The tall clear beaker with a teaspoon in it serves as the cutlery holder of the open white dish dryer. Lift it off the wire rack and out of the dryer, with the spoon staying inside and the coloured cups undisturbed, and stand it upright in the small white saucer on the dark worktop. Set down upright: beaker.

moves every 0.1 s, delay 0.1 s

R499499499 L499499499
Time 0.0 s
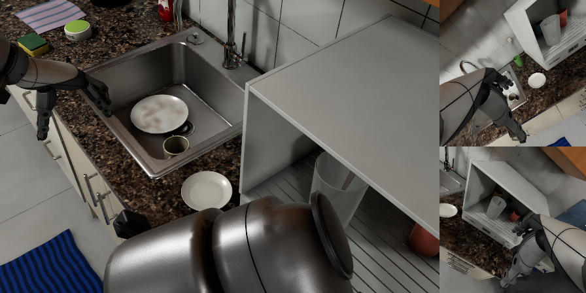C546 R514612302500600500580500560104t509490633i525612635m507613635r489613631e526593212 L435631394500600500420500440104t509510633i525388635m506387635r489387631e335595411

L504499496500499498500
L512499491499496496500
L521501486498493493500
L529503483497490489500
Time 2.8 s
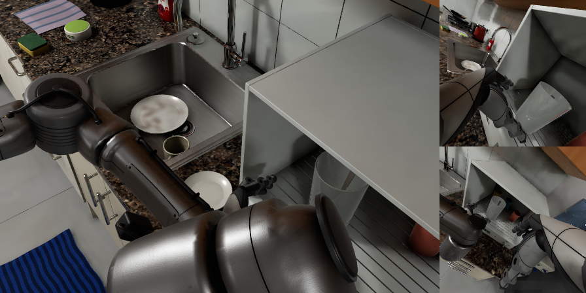C546 R514612301500600500580500560104t509490633i525612635m507613635r489613631e526593213 L531659366586539532535501406104t509510633i525388635m506387635r489387631e436612378

L498499502
hold
hold
hold
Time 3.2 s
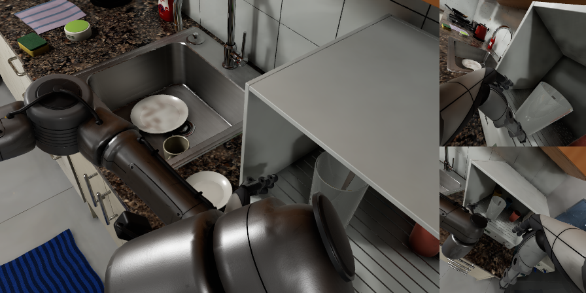C546 R514612301500600500580500560104t509490633i525612635m507613635r489613631e526593212 L531659367586539532535500406104t509510633i525388635m506387635r489387631e437612378

L498499500
L497499500
hold
hold
hold
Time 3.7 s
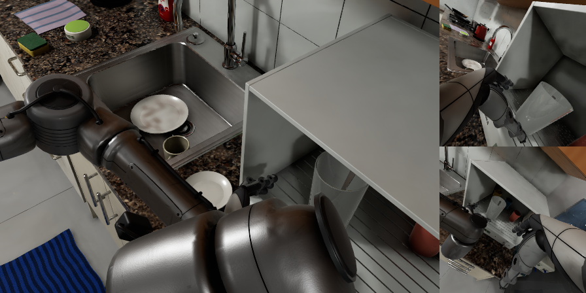C546 R514612301500600500580500560104t509490633i525612635m507613635r489613631e526593212 L531659367586539532535500406104t509510633i525388635m506387635r489387631e437612378

L504500503e504495496
L511502506e508491491
L518503508e512490485
L523503510e515488480
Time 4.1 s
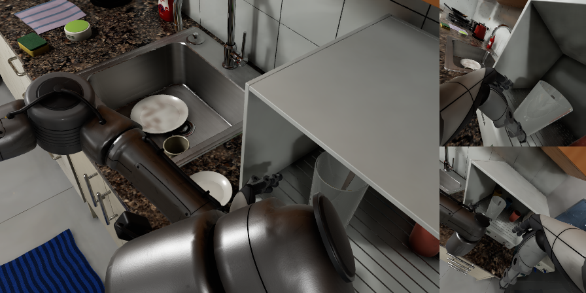C546 R514612301500600500580500560104t509490633i525612635m507613635r489613631e526593213 L535660369586539532535500406104t509510633i525388635m506387635r489387631e438610376

L527503512e516489477
L529502513e517491473
L527501512e515496474
L524499510e513503476
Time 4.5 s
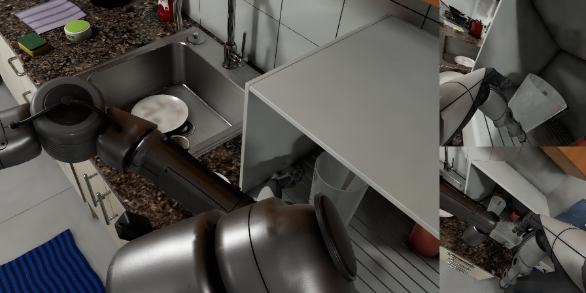C546 R514612301500600500580500560104t509490633i525612635m507613635r489613631e526593212 L548662374586539533535500406104t509510633i525388635m506387635r489387631e445604367

L518499508e510505480
L512498506e508506484
L505499503e504505491
Le502507496
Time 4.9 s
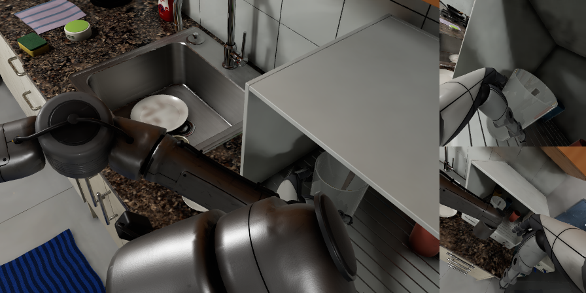C546 R514612301500600500580500560104t509490633i525612635m507613635r489613631e526592213 L556662377586539533535500406104t509510633i525388635m506387635r489387631e449605359

L498498500
hold
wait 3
L497498500
hold
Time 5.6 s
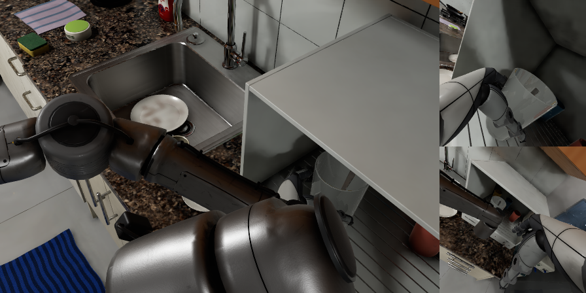C546 R514612301500600500580500560104t509490633i525612635m507613635r489613631e526593213 L556662377586539532535500406104t509510633i525388635m506387635r489387631e449605359

hold
L498499500
hold
Lt500497501i500503501m500503500r500503500
Lt501495501i500505501m500505500r500505500
Lm500505500r500505500
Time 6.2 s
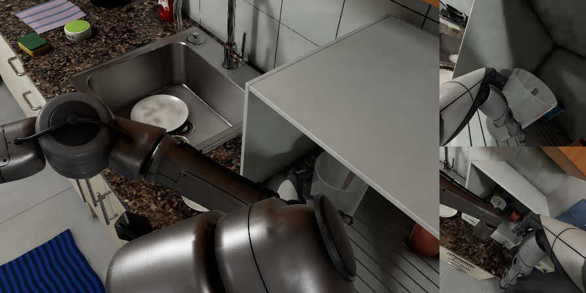C546 R514612301500600500580500560104t509490633i525612635m507613635r489613631e526593213 L556662377586539532535500406104t509509633i525388635m506388635r489388631e449605359

Lt501496500i500503500m500505500r500505500
Lt501497500i500503500m500505500r500505500
Lt501497500m500505500r500505500
Lt500501500i500503500m500505500r500505500
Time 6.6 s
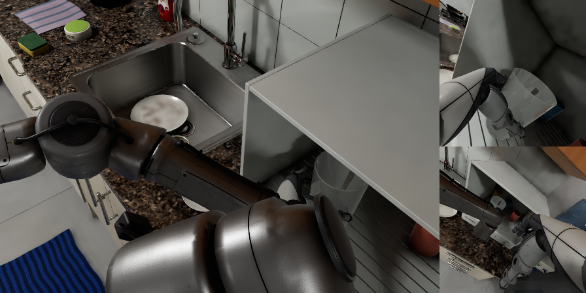C546 R514612301500600500580500560104t509490633i525612635m507613635r489613631e526593213 L556662377586539532535500406093t510504634i525394636m506395635r489395631e449605359

Li500498500m500505500r500505500
Lt500499500i500498500m501500500r500503500
Lt500490501i500503500m500501500
Lt501481502i500510501m500504500
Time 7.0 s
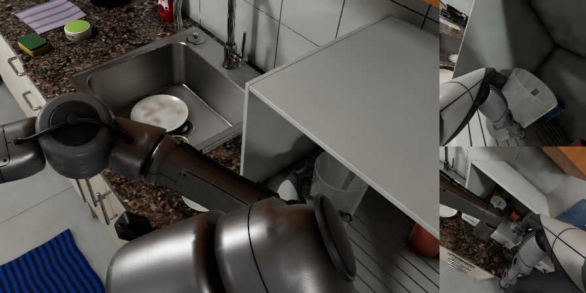C546 R514612301500600500580500560104t509490633i525612635m507613635r489613631e526593213 L556662377586539532535500406092t510505634i525393636m507399635r489401631e449605359

Lt500477501i499512501m500508500r500504500
L498495500t500479501i499509501r500505500
L497489500t500478500i500510501m500509499
L496484500t500479500r500505500
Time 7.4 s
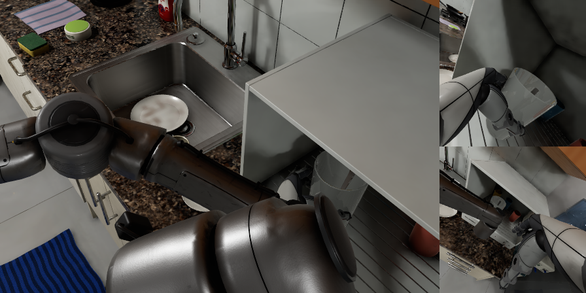C546 R514612301500600500580500560104t509490633i525612635m507613635r489613631e526593213 L556661377586539532535500406087t510501634i524398636m507399635r489401631e449605359

L495483499t500478501i500509501m500509500
L496487499t500478501m500508500
Lt500478501
L498498500t500478501
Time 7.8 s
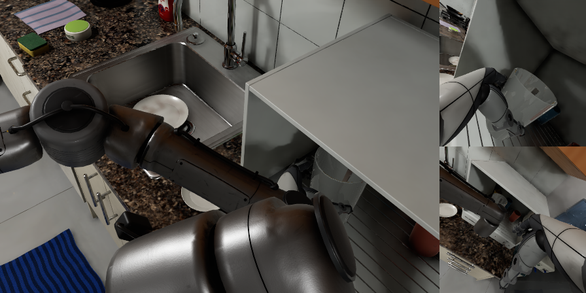C546 R514612301500600500580500560104t509490633i525612635m507613635r489613631e526593213 L555656377586539532535500406086t510501634i525398636m507399635r489401631e448600361

Lt500478501
Lt500478501
L493498498t499478501
L486498495t499478501
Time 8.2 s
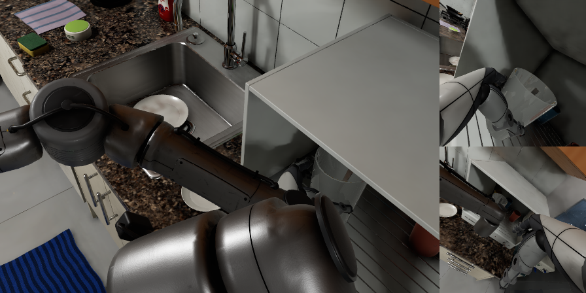C546 R514612301500600500580500560104t509490633i525612635m507613635r489613631e526593213 L555656376586539532535500406086t510501634i525398636m507399635r489401631e448600361

L476498491500500499500t499478501e498490506
L466499487t499478501e496482507
L458500484t499478501
L453500483500499500500t499478501
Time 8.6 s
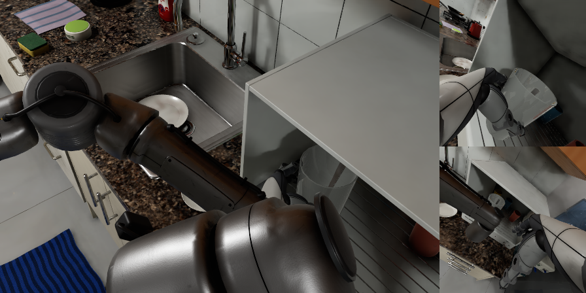C546 R514612301500600500580500560104t509490633i525612635m507613635r489613631e526593213 L545656373586539532535500406086t510501634i525398636m507399635r489401631e446594364

L450502484500498500500t499478501
L449502486499497500500t499478501e497483501
L449504489499497500500t499478501m499508500e499477495
L448505493500497501500t499478501e499480495
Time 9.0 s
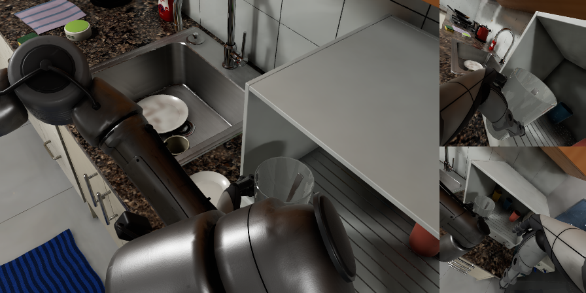C546 R514612302500600500580500560104t509490633i525612635m507613635r489613631e526593213 L522657365586538534537499407086t510501634i525398636m507399635r489401631e442584368

L448507499500496501500t499478501e499483495
L449509508500496500500t499478501e497490501
L454512519500496500500t498478501
L462515530499496501500t498478501m500508500
